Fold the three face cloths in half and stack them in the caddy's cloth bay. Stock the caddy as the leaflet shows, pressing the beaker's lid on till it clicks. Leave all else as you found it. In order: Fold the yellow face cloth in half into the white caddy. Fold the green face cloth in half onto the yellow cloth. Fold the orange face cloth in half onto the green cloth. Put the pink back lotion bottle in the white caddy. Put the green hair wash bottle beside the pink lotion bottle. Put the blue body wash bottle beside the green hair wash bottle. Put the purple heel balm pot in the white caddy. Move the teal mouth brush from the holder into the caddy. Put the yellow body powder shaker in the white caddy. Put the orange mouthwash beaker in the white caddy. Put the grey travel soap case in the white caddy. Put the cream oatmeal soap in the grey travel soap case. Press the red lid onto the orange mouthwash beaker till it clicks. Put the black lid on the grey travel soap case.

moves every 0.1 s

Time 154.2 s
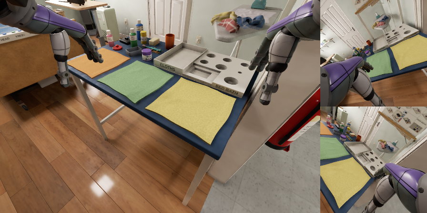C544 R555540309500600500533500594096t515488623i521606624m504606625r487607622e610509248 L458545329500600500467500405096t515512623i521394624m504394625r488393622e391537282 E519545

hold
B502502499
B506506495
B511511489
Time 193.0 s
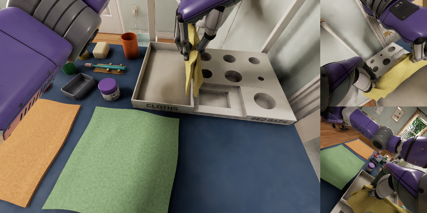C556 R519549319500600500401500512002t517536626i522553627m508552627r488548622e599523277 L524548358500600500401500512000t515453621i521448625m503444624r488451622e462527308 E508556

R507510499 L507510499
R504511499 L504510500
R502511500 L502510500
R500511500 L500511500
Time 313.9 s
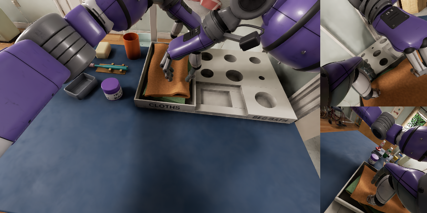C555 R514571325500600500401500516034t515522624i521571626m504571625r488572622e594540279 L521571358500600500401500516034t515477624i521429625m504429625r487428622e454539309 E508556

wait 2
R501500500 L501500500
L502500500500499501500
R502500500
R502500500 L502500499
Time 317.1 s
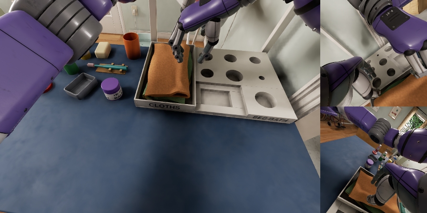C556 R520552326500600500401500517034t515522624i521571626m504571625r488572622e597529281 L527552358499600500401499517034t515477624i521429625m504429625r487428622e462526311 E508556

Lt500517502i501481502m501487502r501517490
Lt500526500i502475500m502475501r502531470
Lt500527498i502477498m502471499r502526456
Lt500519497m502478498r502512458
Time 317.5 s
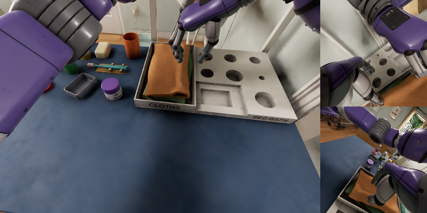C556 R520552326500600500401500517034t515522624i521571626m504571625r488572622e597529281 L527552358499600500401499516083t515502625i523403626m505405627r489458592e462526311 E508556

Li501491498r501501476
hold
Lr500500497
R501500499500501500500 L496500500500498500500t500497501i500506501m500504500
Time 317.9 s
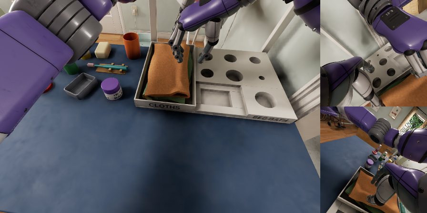C556 R520552326500600500401500517034t515522624i521571626m504571625r488572622e597529281 L527552358499600500401499516096t515512623i524394624m507394625r490459567e462526311 E508556

R506500496500505500500 L484498497500492500500t500491501i500512501m500509500
R511500492500508500500 L473496494500486500500t500489501i500512501m500512500e455514500
R514499491500510500500 L467495491500483499500t500488500i500511500m500512500
R514499491500510500500 L466496491500483499500t500490500i500504500m500512500
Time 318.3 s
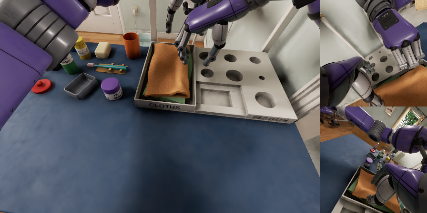C556 R523552323500600500404500527034t515522624i521571626m504571625r488572622e601529277 L517551356500600501400500499078t515500625i524408626m506406625r490460566e446531311 E508556

R514500491500509500500 L467496492500483500500t500496500i500504500m500505500
R515501491500510500500 L466496492499483500500t500495500i500504500m500504500
R514500490500510500500 L467496492499483500500t500496500i500501500m500501500r500500499
R514500491500510500500 L467495492499483500500t500501500
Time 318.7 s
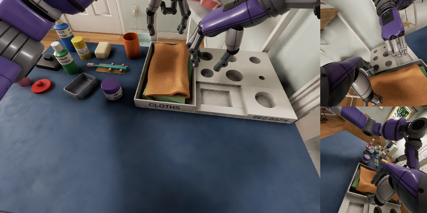C556 R529552319500600500408500540034t515522624i521571626m504571625r488572622e607529270 L504549353500600500403500475065t515493624i524413626m506413625r490460566e430535307 E508556

R514500491500509500500 L467495492500483500500t500499500i500500499m500501500
R514500491499509500500 L467496493500483500500t500494500i500504500m500504500r500500499
R514500491500510499500 L466496493500483500500t500498500i500502500m500501500r500500501
R514500491500510499500 L467495492499483500500r500500501e469496484
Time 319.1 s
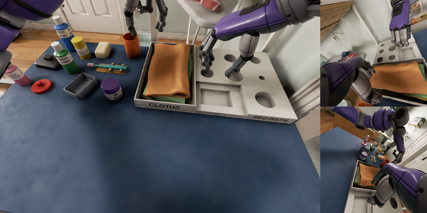C556 R535552316500600500415500553034t515522624i521571626m504571625r488572622e613528263 L490547350500600501412501452059t515489625i524415625m506416625r490460565e416536302 E508556

R514500491500510500500 L467496492499483500500
R514500491500509500500 L467496492500483500500
R513500491500509500500 L467497493500484500500
R514500491500510500500 L464497493500483500500
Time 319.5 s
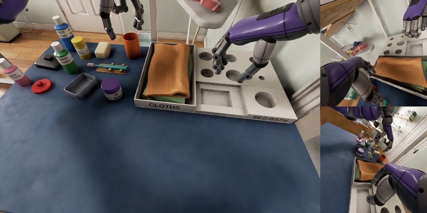C556 R541552312500600501423500564034t515522624i521571626m504571625r488572622e617528256 L476545346500600501427501432062t515491625i524415625m506415625r490460566e404535294 E508556

R514501491500510500500e509494481 L462498493499483500500
R514501491499510500500 L458499493499483500500
R514501491499510500500 L457501493500483501500
R513502491500510500500 L456502493500483501500
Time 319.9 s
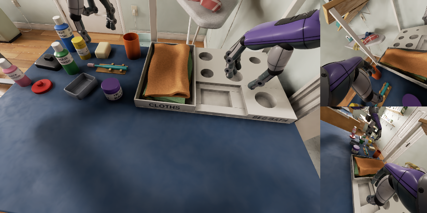C555 R546555307500600500433500574034t515522624i521571626m504571625r488572622e620528247 L459547342500600501446501416062t515491625i524415625m506415625r490460566e393535282 E508556

R513502491500510500500 L456502494500483500500
R514502492500511500500 L455502494500483500500
R514501492500510500500 L456502494499483500500
R513502491500510499500 L457501494499483500500
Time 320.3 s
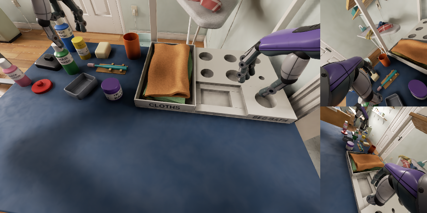C555 R552555303500600500445500583034t515522624i521571626m504571625r488572622e623527239 L440548339500600501468501405062t515491625i524415625m506415625r490460566e383532269 E508556

R514502491500510499500 L456501494500482500500
R514502491499510500500 L456501493500483501500
R514501491499511500500 L455502493500483501500
R513502492500511500500 L456502494500483500500
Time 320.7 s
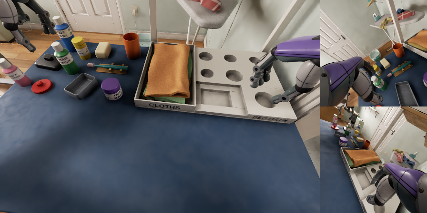C555 R558556300500600500458500591034t515522624i521571626m504571625r488572622e624526232 L422549336500600501493501400062t515491625i524415625m506415625r490460566e377527255 E508556

R512502492500510500500 L457503495500483500500
R512502493500509500500 L459505496500484500500
R511502494500507500500 L460508497500487500500
R509502495500505500500 L461509499500490500500e497492482
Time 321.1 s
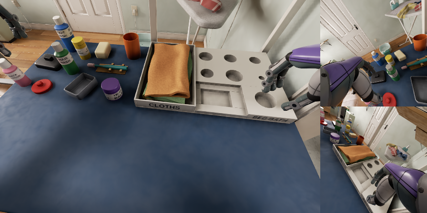C555 R563557297500600500470500596034t515522624i521571626m504571625r488572622e625525225 L405551335500600501515501401062t515491625i524415625m506415625r490460566e375520244 E508556

R508501496500504500500 L463511500499492501500
R507501496500504500500 L466512501500492501500
R506502497500504500500 L469515501500492500500
R505502497500504500500 L473517501500493500500
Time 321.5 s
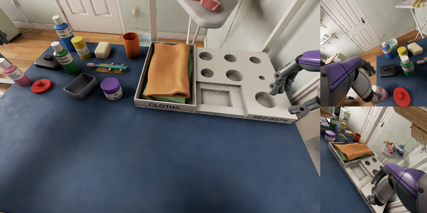C556 R566555296500600500476500597034t515522624i521571626m504571625r488572622e626522222 L390553336500600500526500404062t515491625i524415625m506415625r490460566e375516241 E508556

R504501498 L482519501500496500500
L490521501
L495521500
R500501500 L498521500
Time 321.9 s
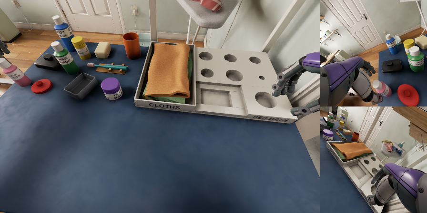C556 R567555296500600500478500598034t515522624i521571626m504571625r488572622e626522221 L385562336500600500530500405062t515491625i524415625m506414625r490460566e374515239 E508556

L500519500
L501518500
L501518500
L500516500
